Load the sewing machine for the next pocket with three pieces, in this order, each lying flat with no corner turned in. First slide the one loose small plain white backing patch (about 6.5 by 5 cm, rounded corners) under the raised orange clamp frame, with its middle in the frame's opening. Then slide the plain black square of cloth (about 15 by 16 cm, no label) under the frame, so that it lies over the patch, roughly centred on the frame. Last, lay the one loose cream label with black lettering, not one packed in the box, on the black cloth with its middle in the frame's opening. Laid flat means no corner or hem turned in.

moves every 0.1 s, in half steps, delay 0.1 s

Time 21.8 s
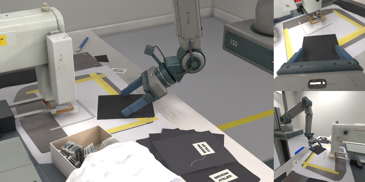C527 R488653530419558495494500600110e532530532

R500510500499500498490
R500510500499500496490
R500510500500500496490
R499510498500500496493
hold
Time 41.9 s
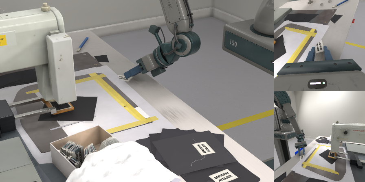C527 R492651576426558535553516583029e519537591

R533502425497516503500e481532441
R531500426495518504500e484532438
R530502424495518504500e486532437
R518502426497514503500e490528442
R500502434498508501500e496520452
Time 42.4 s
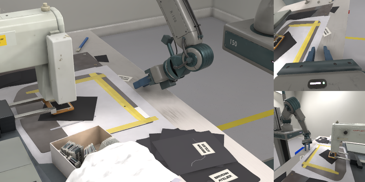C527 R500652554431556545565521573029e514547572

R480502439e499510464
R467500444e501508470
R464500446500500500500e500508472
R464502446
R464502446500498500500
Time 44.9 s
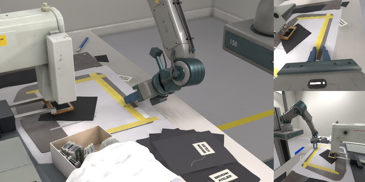C527 R492651536434558548566513574020e515549560

R502458516513494489500e509464518
R506458536511488489500e512456532
R509466557506482493500e515448548
R510478575504480499500e513454561
R510490584502480499500e513464566
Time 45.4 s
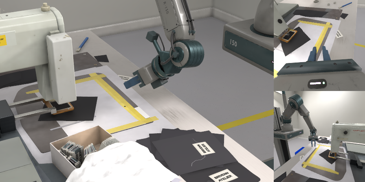C527 R493642546433558545557502582020e518536570

R508502585500480500500e512474568
R508506585500482500500e511482567
R505514584500484500500e509494565
R502520583500484500500e508502564
R501520568500486500500e507506555
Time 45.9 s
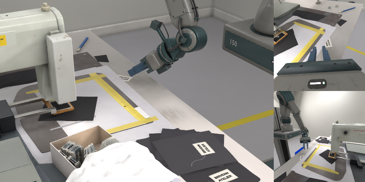C527 R494644568426558534543502590020e521532587

R501516551500490500500
R500510528
R500504511
hold
hold
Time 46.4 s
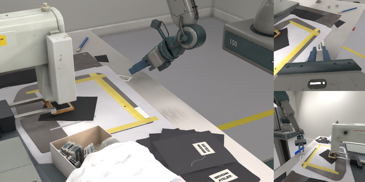C527 R495646575425558531539502592020e521533593

Re501496491
Re499486466
Re501478442
Re502476428
Re506478427
Re506480429
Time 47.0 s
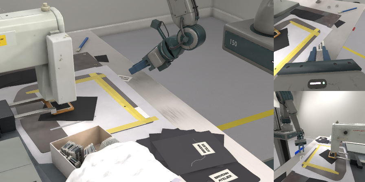C527 R495646575425558531539502592020e522528579

Re507486446
hold
hold
hold
R493504503
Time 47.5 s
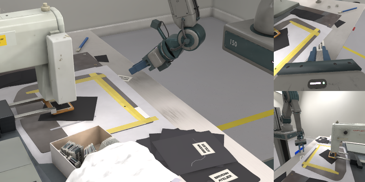C527 R495646575425558531539502592020e523527573

R481510507502500499500
R467518515
R461524520502502499500
R466524518502502499500
R475522512
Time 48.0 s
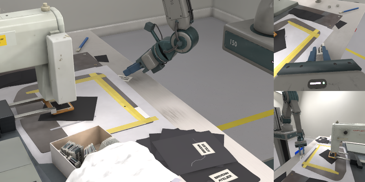C527 R488650578425558532540500592020e521530574

R485518506
R493516503
R496510501
R498508501499500498500
hold
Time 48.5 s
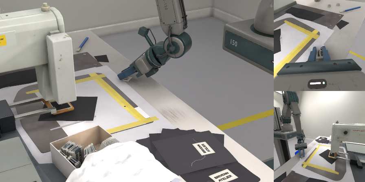C527 R485653580425558533540500592020e520533575

hold
R506508489499502498500
R516508474499504498500
R525508460499504498500
R532508451499506496500
R533508448499506496500
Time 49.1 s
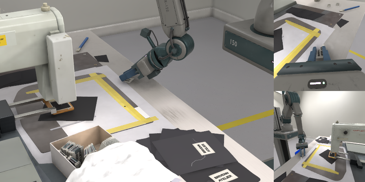C527 R487653576426557535542500591020e519533571

R535508447499508496500
R535508447499508496500e499514464
R535508447499506496500
R535508447499506496500
R535508447499506498500
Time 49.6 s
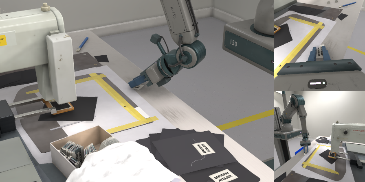C527 R495653563428558539548500588020e519535561

R535508447499506498500
R535508447499506496500
R535508447499508496500e503512464
R533506448497508497500e503514469
R530506456
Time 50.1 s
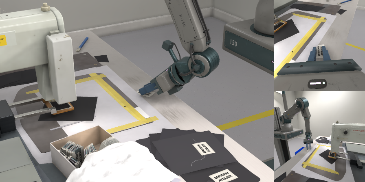C527 R505653549431557544554500584020e521539548

R523506465499504496500
R515506479
hold
hold
hold
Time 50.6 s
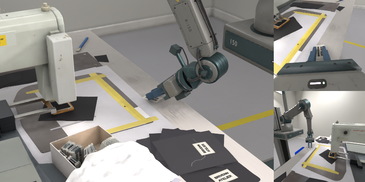C527 R508653544432558546556500583020e522539544

R501494497
R507482495
R524472484500498500500
R545472472
R544480470500496500500e512492476
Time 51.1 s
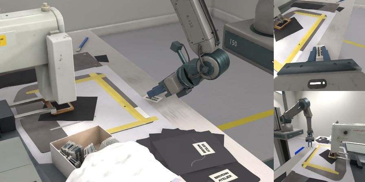C527 R512649542432558545555500584020e524536542

R532488479
R516496492
hold
hold
hold
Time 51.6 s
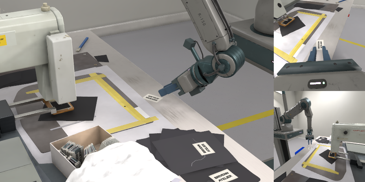C527 R517647537432558544554500584020e525535540

R492508507500500500526
R484516513500502500500
R477522518
R476524516500502500500
R483524511500502500500
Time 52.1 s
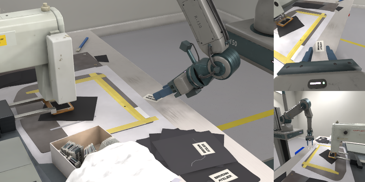C527 R515650540432559545555500584046e524537541

R490520506
R497512503
hold
hold
R498504501499500498483
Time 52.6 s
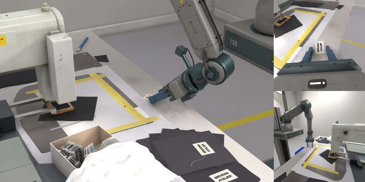C527 R512653541432558545555500583046e522540541

hold
hold
R499502503500500500500
hold
hold
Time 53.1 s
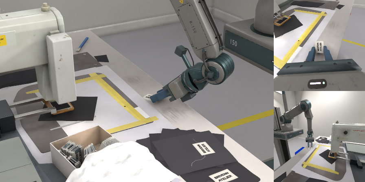C527 R512653541432558545555500583028e522540541

R501504502
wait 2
R499500503494500502500
R499496503490500506500
R496490500483502511500
R491484495478504515500e495490521
R480486488480510514500
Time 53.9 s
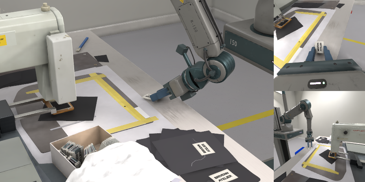C527 R512652541430558542556508583029e522539542

R471492486485516510500
R471496481490514508500
R480496487491512506500
R489498494
hold
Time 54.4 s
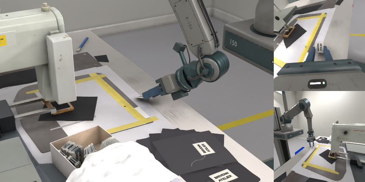C527 R506650538429557542563524574029e522538546

hold
hold
R491500493
R479500485501502502500
R468500478501504502500
R464500475500504500500
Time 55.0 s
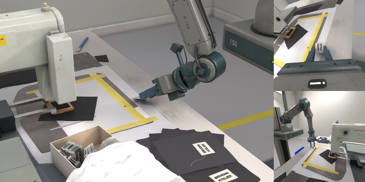C527 R503650536429557543564524573029e522539545

R461498472e497506503
R459498471500502500500
R458500469500498500500
R457498467500490500500
R457498467500486500500
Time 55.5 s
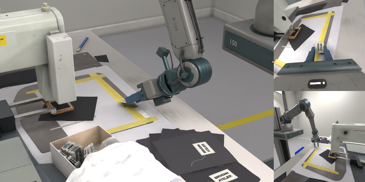C527 R492650528430557543564524573029e522539544

R457498467500486500500
R463500472500488500500
R472500479500490500500
R485500489
hold
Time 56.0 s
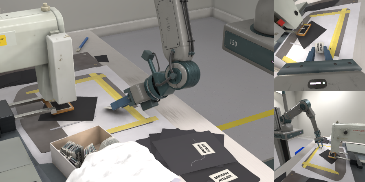C527 R483650521426557536557524579029e522539543

hold
hold
R487500501e495502510
R475500501e494504513
R468500502502500499500e495502510
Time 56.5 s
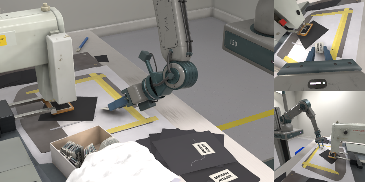C527 R482650521426557536556524579029e522540544

R472498500503500497500e498502505
R482498498509500494500
R493500498513500490500
R499500498522500485500
R501500497528500478500
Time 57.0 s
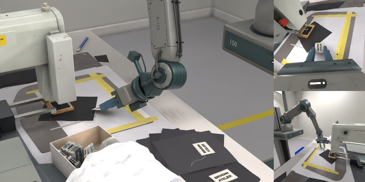C527 R477650521430558541558512581029e522541543

R499500498532500477500
R499500498532500477500
R499500498529500480500
R497500499522500485500e497520488
R489500500513500490500
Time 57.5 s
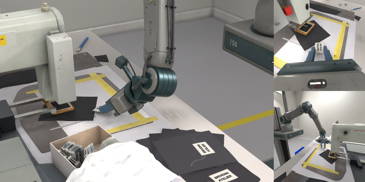C527 R477650521440558555557482580029e523543538

R481500501
R472500500
R469500504498496501500
R471502509494486502500
R478502515491478504500
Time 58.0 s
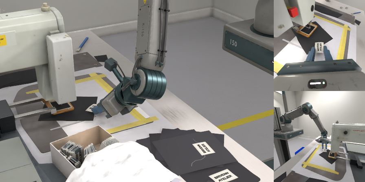C527 R471650521440557556555478581029e522546539

R482502520487470505500
R480504521485466506500e494470550
R479504523485464506500
R479504523485464506500
R481502523485464506500
